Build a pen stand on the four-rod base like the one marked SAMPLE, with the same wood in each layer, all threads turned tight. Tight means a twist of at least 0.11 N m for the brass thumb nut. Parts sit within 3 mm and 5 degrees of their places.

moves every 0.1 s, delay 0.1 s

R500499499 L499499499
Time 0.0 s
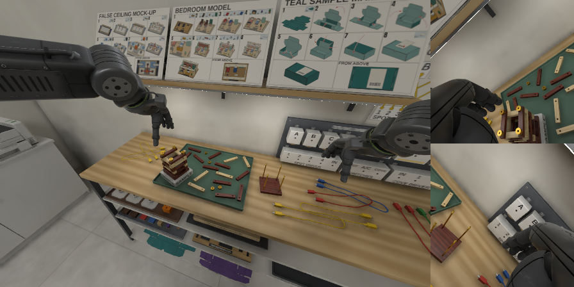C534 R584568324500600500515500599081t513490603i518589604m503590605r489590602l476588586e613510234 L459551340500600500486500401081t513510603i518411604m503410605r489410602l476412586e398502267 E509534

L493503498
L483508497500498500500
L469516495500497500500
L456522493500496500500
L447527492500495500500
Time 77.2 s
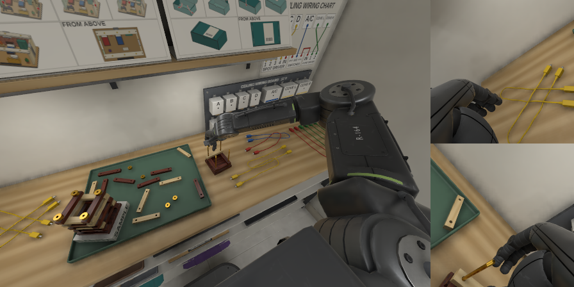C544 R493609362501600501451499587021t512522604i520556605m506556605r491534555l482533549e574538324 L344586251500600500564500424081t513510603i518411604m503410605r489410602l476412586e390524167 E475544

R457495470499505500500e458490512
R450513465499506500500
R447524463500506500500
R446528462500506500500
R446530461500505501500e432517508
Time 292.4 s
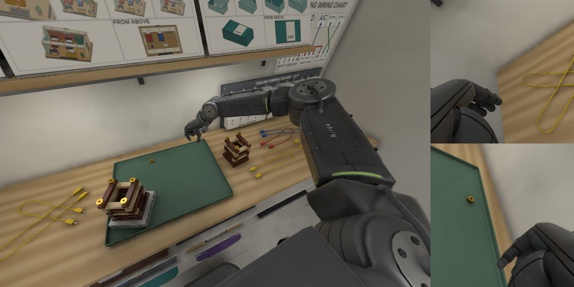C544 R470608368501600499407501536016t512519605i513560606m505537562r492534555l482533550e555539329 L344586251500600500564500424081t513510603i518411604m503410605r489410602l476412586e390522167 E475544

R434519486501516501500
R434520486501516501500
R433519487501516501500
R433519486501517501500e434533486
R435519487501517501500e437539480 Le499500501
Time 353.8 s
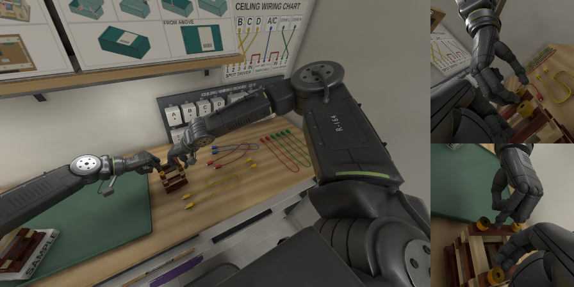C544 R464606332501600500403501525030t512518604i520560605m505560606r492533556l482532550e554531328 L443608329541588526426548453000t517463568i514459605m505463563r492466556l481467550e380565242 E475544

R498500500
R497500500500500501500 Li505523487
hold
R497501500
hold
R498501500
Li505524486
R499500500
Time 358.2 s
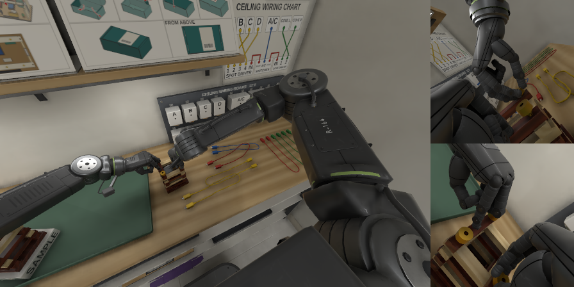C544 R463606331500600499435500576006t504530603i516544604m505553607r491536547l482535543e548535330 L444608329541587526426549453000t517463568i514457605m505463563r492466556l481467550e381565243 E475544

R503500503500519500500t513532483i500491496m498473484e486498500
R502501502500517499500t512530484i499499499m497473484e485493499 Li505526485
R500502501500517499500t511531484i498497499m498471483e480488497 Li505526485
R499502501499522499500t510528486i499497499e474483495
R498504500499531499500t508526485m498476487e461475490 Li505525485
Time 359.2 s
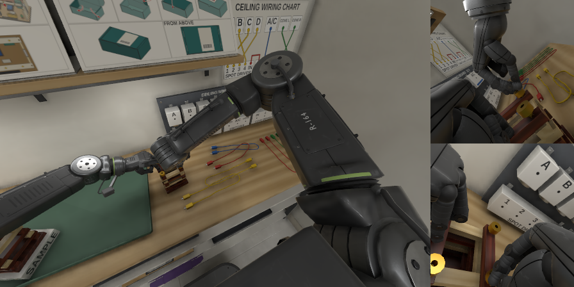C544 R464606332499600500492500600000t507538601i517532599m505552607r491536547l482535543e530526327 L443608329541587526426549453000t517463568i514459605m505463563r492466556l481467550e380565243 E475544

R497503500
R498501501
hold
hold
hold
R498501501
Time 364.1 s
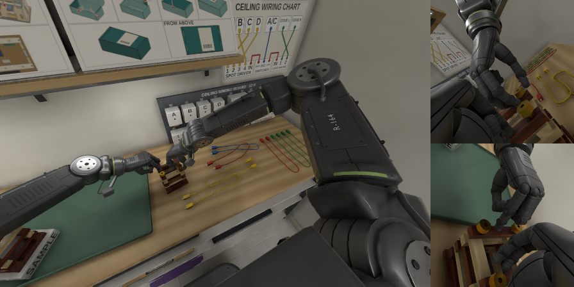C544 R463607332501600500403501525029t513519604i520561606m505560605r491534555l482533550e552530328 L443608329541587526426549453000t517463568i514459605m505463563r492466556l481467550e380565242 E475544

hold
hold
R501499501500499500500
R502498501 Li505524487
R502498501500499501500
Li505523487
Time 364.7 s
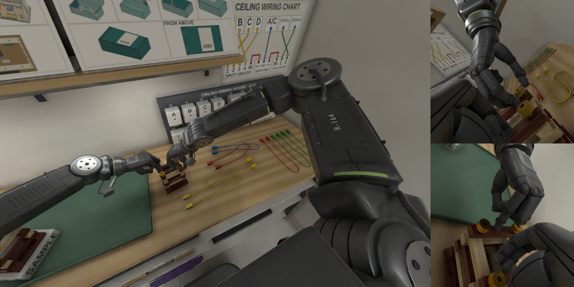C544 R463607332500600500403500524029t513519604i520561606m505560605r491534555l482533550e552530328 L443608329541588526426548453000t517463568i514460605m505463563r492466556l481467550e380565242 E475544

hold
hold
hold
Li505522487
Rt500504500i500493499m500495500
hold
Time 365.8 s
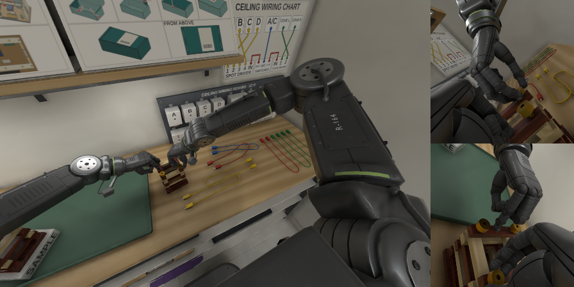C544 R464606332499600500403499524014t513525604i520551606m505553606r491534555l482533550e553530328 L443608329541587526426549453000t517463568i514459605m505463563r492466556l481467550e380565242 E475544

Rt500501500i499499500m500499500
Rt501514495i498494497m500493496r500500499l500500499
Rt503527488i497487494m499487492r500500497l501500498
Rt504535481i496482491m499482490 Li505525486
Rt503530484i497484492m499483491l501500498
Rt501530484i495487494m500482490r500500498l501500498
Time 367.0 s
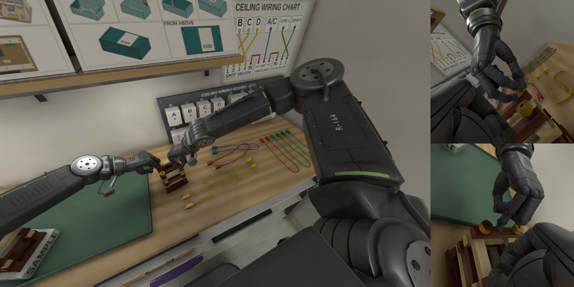C544 R464607331499600500403499524000t515533603i518537601m504553606r492534550l482533545e553530328 L443608329541587527426548453000t517463568i514459605m505463563r492466556l481467550e380566243 E475544

Rt498526485i498496497r500501498
Rt497525486i498497498m499478488l500501499 Li505524486
hold
R498500503500502499500i499494497m499476486r500501499
R498501502500510499500
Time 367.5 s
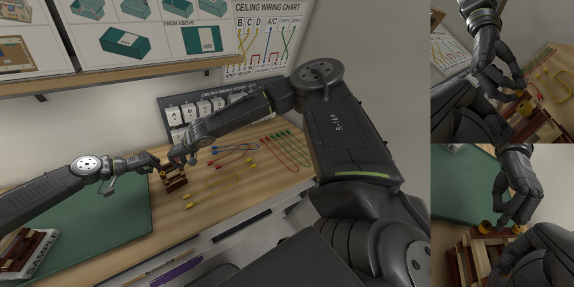C544 R464607332499600500403499524000t515533603i518536600m505553606r492534548l482534543e553530328 L443608329541587527426549453000t517463568i514458605m505463563r492466556l481467550e380566243 E475544

R498501502500520499500t497525486i498496498l500501500
R498501502500531500500
R499500503500540500500 Li505525485
R499500505500545501500i500495497m499475486r499501500 Li505526485
R500500505501547501500e476506503
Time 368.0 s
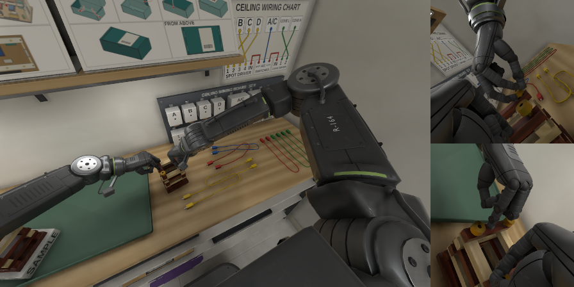C544 R464607331501600499414501551000t510532602i516535600m505555606r492535547l482535543e552533329 L443608329541587527426549453000t517463568i514457605m505463563r492466556l481467550e381566243 E475544

R501500504501548501500t505526487i500497498e470502502 Li506528484
R500500502500548500500e461494499
R501500502500549499500e453483494
R502500502500547499500t508527487i499500500e450474489 Li506528483
R503501502501534499500
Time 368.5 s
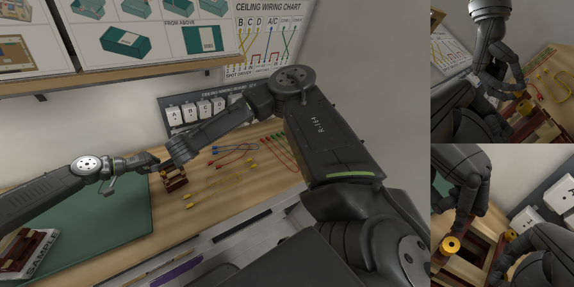C544 R463606332499600499463500593000t506531602i517533599m508555606r491536547l482535543e540532329 L444608329541587526426549453000t517463568i514457605m505463563r492466556l481467550e381566242 E475544

R505501502501520499500t508525488m496473485 Li506529483
R502500501500496500500t509524488i500497498e504502501
hold
R503502501499493500500t509524485m497477488
hold
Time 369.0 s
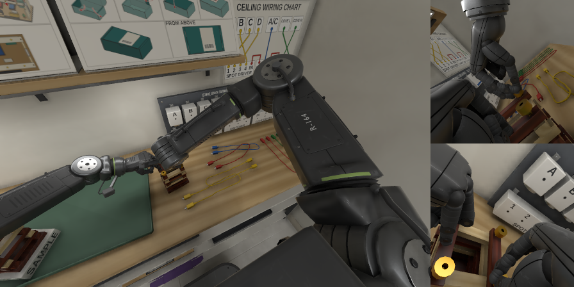C544 R462606332499600500484500599000t508536601i517535600m507555607r491536547l482535543e533528327 L444608329541587526426549453000t517463568i514457605m505463563r492466556l481467550e381566242 E475544

hold
R500500501500500500500
hold
R501500501
hold
R500500501500500500500
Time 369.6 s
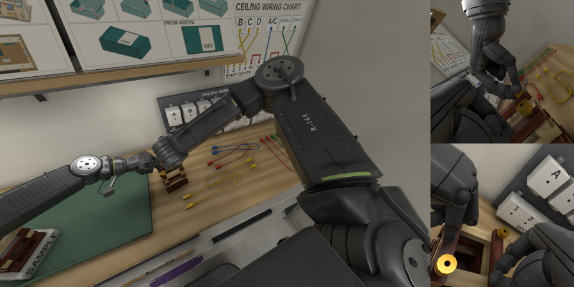C544 R462606331498600499481501598000t507537601i517534599m505556607r491536547l482535543e533529327 L444608329541587526426549453000t517463568i514458605m505463563r492466556l481467550e381565242 E475544

hold
Rt509526486i499495498m498473487
hold
R500500501500500500500
Rt509527484i499495498m496473486
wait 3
Rt505517492i499497498m497484493
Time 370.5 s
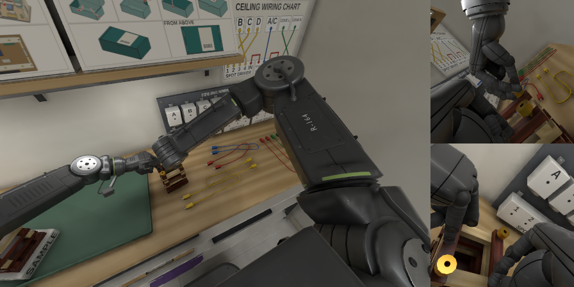C544 R461605331498600499481501598000t507537601i517531599m507555608r491536547l482535543e533529328 L443608329541587526426549453000t517463568i514458605m505463563r492466556l481467550e380565242 E475544

Rt501502500i500500499m500498500
Rt500499500i500501500m500501500
Rt500498500i500502501m501501500
Rt500498500i500503501m500502499
Rt500497500i500503500m500502499
Rt502489502i502514503m499505498r500499502l500500501
Rt505480503i502521505m498506498r500499503l500498504
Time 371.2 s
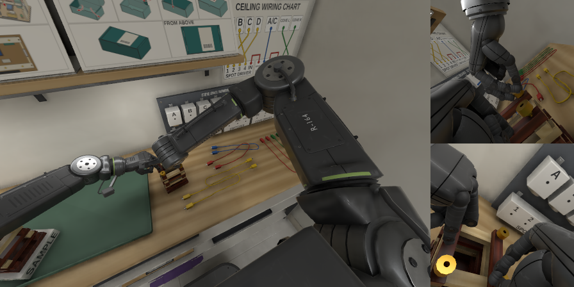C544 R461605331498600499481501598000t507536601i517534600m508558608r491536547l482535543e532529328 L443608329541587526426549453000t517463568i514458605m505463563r492466556l481467550e380565242 E475544

R499501500t507477503m498503498l500499503
Rt505488502i502514503m499500499r500499505l501498504 L499516498
Rt502498500i501508501l501499503
Rt500503500r500499504l501499503
Ri500503500m500499500
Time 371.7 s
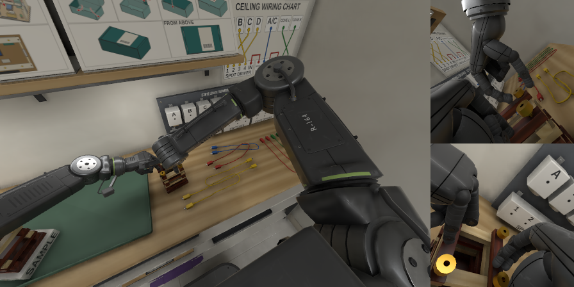C544 R461606331498600499481501598032t513515605i519557605m506561606r491534553l482533548e532529327 L443608329541587526426549453000t517463568i514459605m505463563r492466556l481467550e380565242 E475544

Rl500500501
Rr500500501l500500501
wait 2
R501502501500496499500e500494498
R504503502501491499500e507493499
R504502502501485499500e513494500
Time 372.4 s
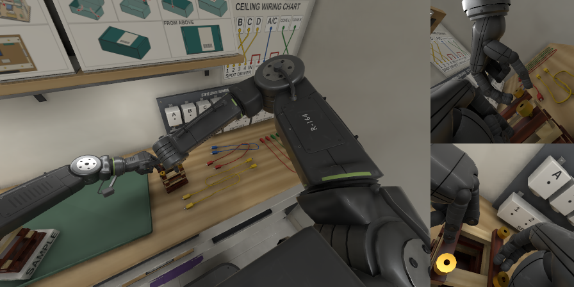C544 R462606331498600499479500598030t513518604i519560605m506560606r491534555l482533550e532528327 L443608329541587526426549453000t517463568i514459605m505463563r492466556l481467550e380565242 E475544

R504502502500481499500e518497501
R502501501500478499500e519498501
R501501501500476499500
R500501501501476500500
R501501501500476500500
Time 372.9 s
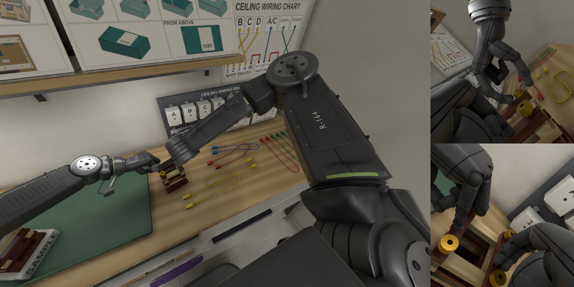C544 R463606332500600500452500588030t513518604i519560605m506560606r491534555l482533550e539527328 L443608329541587526426549453000t517463568i514459605m505463563r492466556l481467550e380565242 E475544

R501501502500476500500
R501501501500475500500
R501500502501475500500
R501500502501476500500
R501500501500476500500e516504500
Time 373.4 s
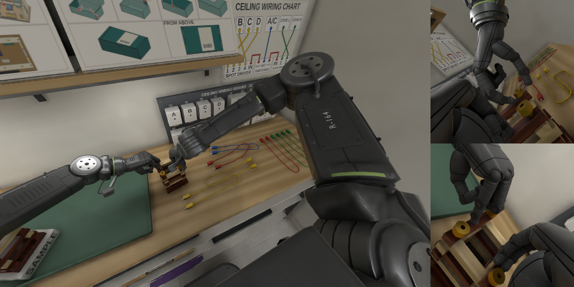C544 R464607332500600500425500566030t513518604i519560605m506560606r491534555l482533550e546527328 L443608329541587526426549453000t517463568i514459605m505463563r492466556l481467550e380565242 E475544

R500501501500476500500e516507501
R500501501500476500500e515510501 Li505527484
R500501502500476500500e513510501
R500501502500479500500e512511501
R500501502500483500500e510510501 Li505526484
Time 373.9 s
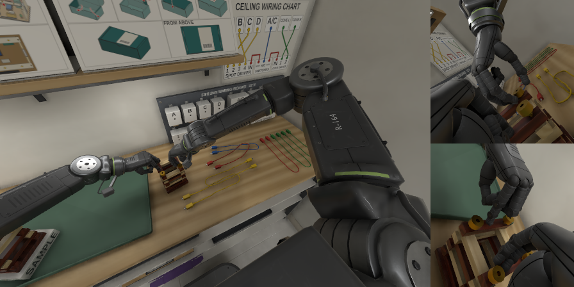C544 R464607333500600501407500537030t513518604i519560605m506560606r491534555l482533550e552529328 L443608329541587526426549453000t517463568i514459605m505463563r492466556l481467550e380565242 E475544

Li505526485
hold
R499500500500498500500 L498516498
Li505525485
Li505526485
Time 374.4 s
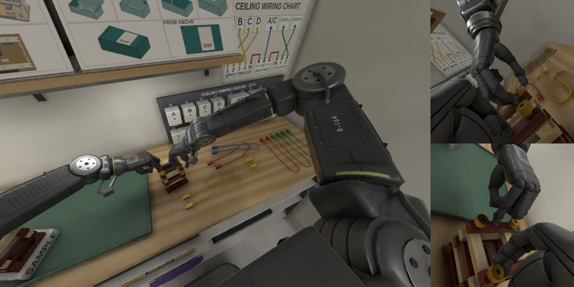C544 R465607333500600501403500525030t513518604i519560605m506560606r491534555l482533550e555532328 L443608329541587526426548453000t517463568i514459605m505463563r492466556l481467550e380565242 E475544

Li505525486
R497500499
R495500498500499500500
R494499498499499500500 Li505525485
hold
hold
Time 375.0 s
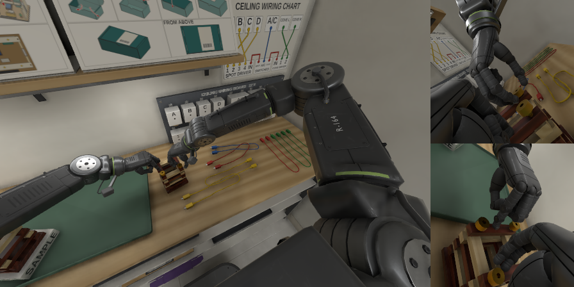C544 R464606333500600500403500524030t513518604i519560605m506560606r491534555l482533550e554532328 L443608329541587526426548453000t517463568i514459605m505463563r492466556l481467550e380565242 E475544

R498500500
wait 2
Rt500505500i500496500m500494500
Li505526485
Ri500496500m500494499
Rt500504500i500496500m500494499 Li505526484
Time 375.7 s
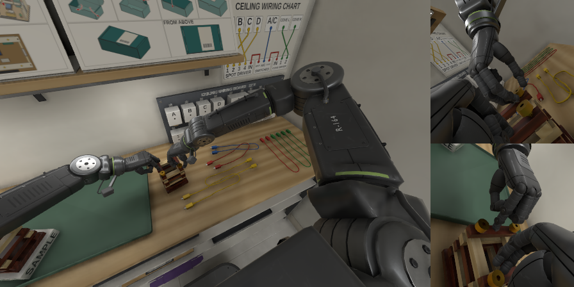C544 R463606332500600500403500524022t513522604i519557605m506555606r491534555l482533550e554531328 L443608329541587526426549453000t517463568i514458605m505463563r492466556l481467550e380565242 E475544

Rt500504500i500496500m500494500
Ri500496500
Rt500504500i500495500m499501500
Rt500499500i500495500 Li506527484
Ri500495500
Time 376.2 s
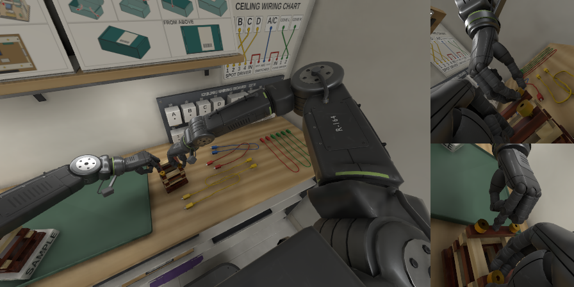C544 R463606332500600500403500524014t513525605i520551605m505552606r491534555l482533550e554531328 L443608329541587526426549453000t517463568i514458605m505463563r492466556l481467550e380565242 E475544

Rt500508498i500497499m500495498
Rt502520494i499492497m500489496r500500498l501500498
Li506528483
Rt502521492i498491496m500490496r500500497
Rt501523490i498490495m499487494l501500498
Rt501524489i497489495m499486493r500500498
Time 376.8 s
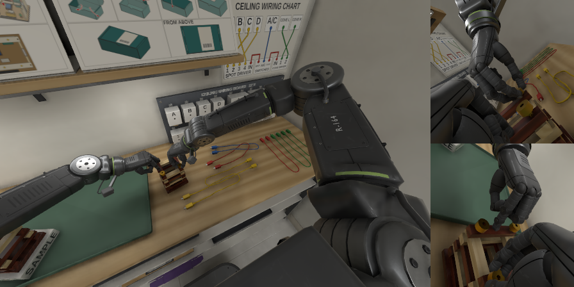C544 R463606332500600500403500524009t515529604i520548605m505551605r491534553l482533548e554531328 L443608329541587526426549453000t517463568i514459605m505463563r492466556l481467550e380565242 E475544

Rt500524489r500500498l500500498
Rt500527487i498488495m500484492r500500498l500500498
Rt501529484i498486494m500483491r500500498
Rt501531483i498486493m498482490r500500498l500501498
Rt500532482m498481490r500501498
Rt500531482i497487494m502480489r500501498l500501498
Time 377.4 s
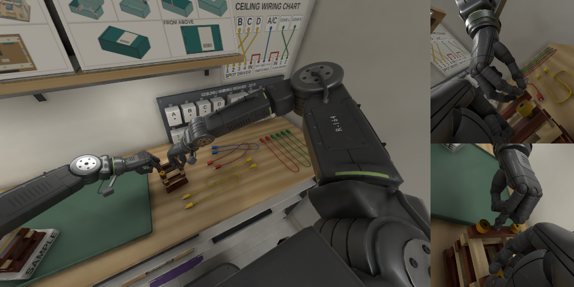C544 R463606332500600500403500524005t516531603i521545604m504551605r492534550l482533545e554532328 L443608329541587526426549453000t517463568i514459605m505463563r492466556l481467550e380565242 E475544

Rt498532482i496488495 Li506527484
R498500501500501499500
R498501501500509499500
R499501501500520499500i496490495m500479488r500501499l500501499
R499501501500531500500 Li506527484
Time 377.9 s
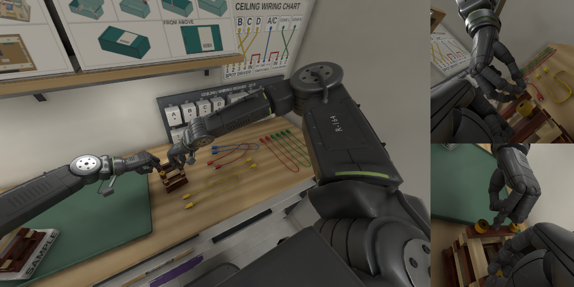C544 R463606332500600500404500529004t516531603i521544604m504551605r492534548l482534543e554532328 L443608329541587526426549453000t517463568i514459605m505463563r492466556l481467550e380565242 E475544

R499500502500540500500
R498500502500545500500
R498500502500547500500i496492496m499476486r500501500e475507504 Li506527484
R499501502501548500500i496494497e466501502
R499501502501548500500e458487498
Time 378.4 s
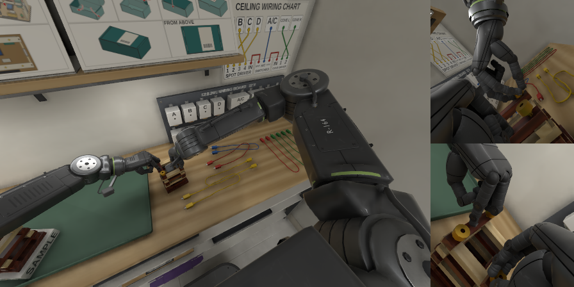C544 R463606332500600499435501576004t509531603i520541602m505554606r492536547l482535542e549535330 L443608329541587526426549453000t517463568i514458605m505463563r492466556l481467550e380566242 E475544

R501501503501549500500t508532482i499497499m498474485e452477493
R502501503500546499500t511532482i500499500m498473484e450470488
R500501501500498500500e501500500
Rt515531482i500503501m497471483e518511504
hold
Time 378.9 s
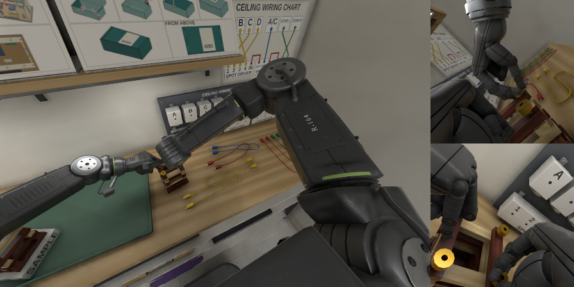C544 R463606332499600499472500596001t504532602i518537601m506555606r492536547l482535542e535530328 L444608329541587526426549453000t517463568i514458605m505463563r492466556l481467550e381566243 E475544

hold
Rt515531482i500502501m498471482
R499501500500500500500
hold
hold
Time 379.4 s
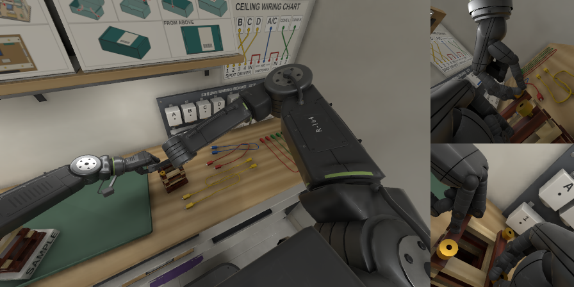C544 R463606332498600500463499593002t506532603i518538601m505555606r492536547l482535542e539533329 L443608329541587526426549453000t517463568i514459605m505463563r492466556l481467550e380565242 E475544

R498501501t515532481i500503501
hold
Rt509518493i500501501m499483492
Rt499500500i500500501m500499500
Rt500499500i500501500m500501500
Rt501499500i500503500m501502500
Rt502499499i501504500m500502499 Li505526485
Rt502498500i501505501m500502500
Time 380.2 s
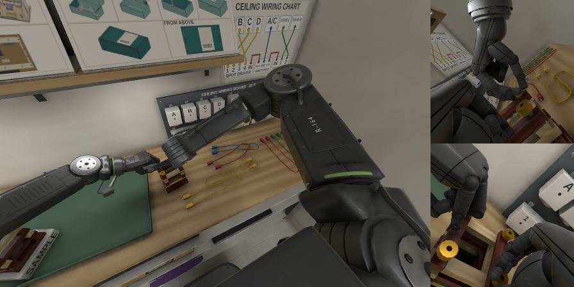C544 R462606332498600500463499593006t505529603i518538600m505557607r492536547l482535542e539533329 L443608329541587526426549453000t517463568i514459605m505463563r492466556l481467550e380565242 E475544

Rt504490500i502516503m500507499r500500501l500499503
Rt505489501i502523504r500498505
Rt505492501i502527505m501503499r500499504l501498505
R500501501i501520503m500498499l501499503
Ri500503501m500497500r500498503
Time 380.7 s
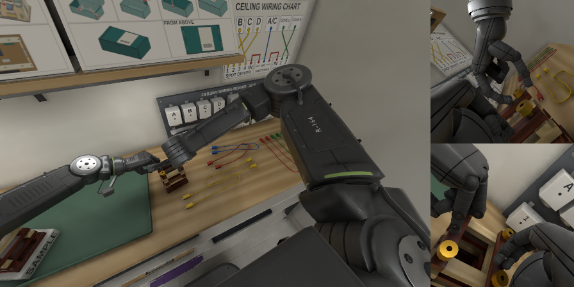C544 R462606332499600500463499593032t511519604i520563605m505563605r492535551l482533546e539533329 L443608329541587526426549453000t517463568i514459605m505463563r492466556l481467550e380565242 E475544

Rt501500501i500496501r500498503l500500501
Ri500494500l500500501
Rl500500501
Rr500501501l500500501 Li505525485
Rl500500501
R499499501r500501501l500500502
R499489501499499499500 Li506526485
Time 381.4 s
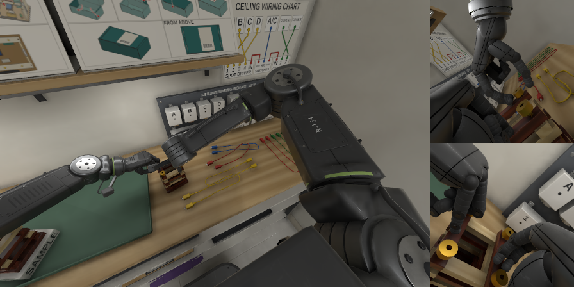C544 R463606332499600500463499593030t512518605i520560605m505561605r492533555l482533549e539533329 L443608329541587526426549453000t517463568i514458605m505463563r492466556l481467550e380565242 E475544

R499479502499498499500
R498479503500492499500 Li506526484
R497485505500485500500 Li506527484
R496493506500479500500e514495498
R495497507500477500500
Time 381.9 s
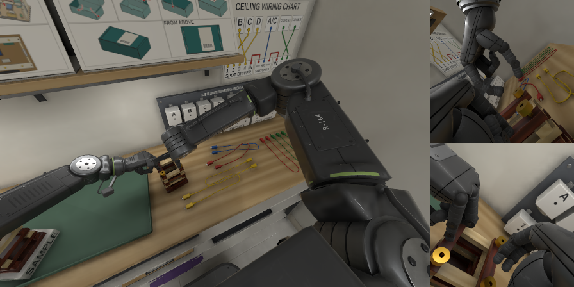C544 R462600332500600499456500590030t512518605i520560605m505561605r492534555l482533550e542530329 L443608329541587526426549453000t517463568i514458605m505463563r492466556l481467550e380565242 E475544

R495499507500476499500
R495500507500475499500
R495500507500475500500
R496500508500475500500
R495500508500475500500
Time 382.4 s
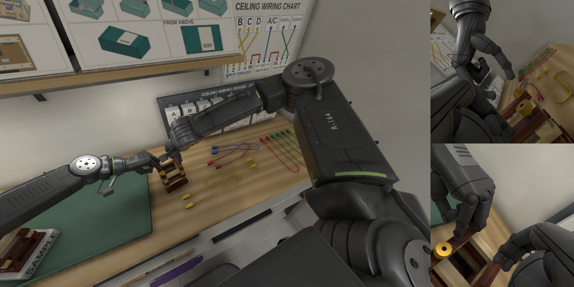C544 R461599335501600499428501570030t512518605i520560605m505561605r492534555l482533550e548529328 L443608329541587526426549453000t517463568i514459605m505463563r492466556l481467550e380565242 E475544

R495500508500476500500e506498499
R495500507500476500500
R495500507501476500500
R495500508501475500500
R495500508500475501500 Li506527483
